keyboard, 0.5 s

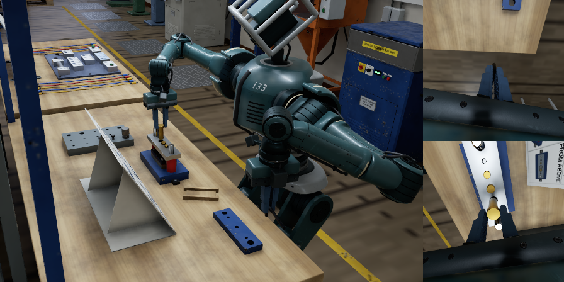R -159 638 1452, 1 100 0, -89 1 -45, 23. L 153 570 847, 0 100 1, 96 0 28, 5. Base. Camera 809, 2 43 90, 100 -4 0

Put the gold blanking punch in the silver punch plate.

R> f14 j1 x23 L> x5
